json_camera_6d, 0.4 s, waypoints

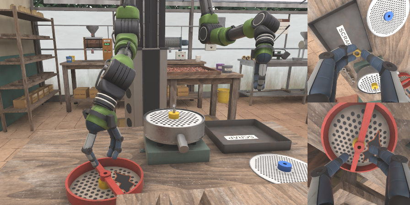R -141 155 641, 0 97 26, 61 -20 77, 43, tips 0 -31 146, 12 29 147, -12 29 147. L 396 -62 846, 0 97 26, -35 24 -90, 7, tips 0 12 145, 12 -13 146, -12 -12 146. Base. Camera 1189, 0 -97 -26
{"right": {"position": [-0.141, 0.155, 0.641], "rotation": [-0.792, -0.155, 0.591, 0.611, -0.204, 0.765], "gripper": 0.043, "thumb": [0.000, -0.031, 0.146], "index": [0.012, 0.029, 0.147], "middle": [-0.012, 0.029, 0.147]}, "left": {"position": [0.396, -0.062, 0.846], "rotation": [0.937, 0.092, -0.337, -0.349, 0.244, -0.905], "gripper": 0.007, "thumb": [0.000, 0.012, 0.145], "index": [0.012, -0.013, 0.146], "middle": [-0.012, -0.012, 0.146]}, "base": [0.000, 0.000, 0.000]}

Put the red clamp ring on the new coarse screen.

{"right": {"position": [-0.142, 0.187, 0.649], "rotation": [-0.539, -0.215, 0.814, 0.842, -0.141, 0.521], "gripper": 0.041, "thumb": [0.000, -0.030, 0.146], "index": [0.012, 0.028, 0.147], "middle": [-0.012, 0.028, 0.147]}, "left": {"position": [0.396, -0.062, 0.846], "rotation": [0.937, 0.093, -0.337, -0.349, 0.244, -0.905], "gripper": 0.000, "thumb": [0.000, 0.006, 0.143], "index": [0.012, -0.007, 0.144], "middle": [-0.012, -0.006, 0.144]}, "base": [0.000, 0.000, 0.000]}
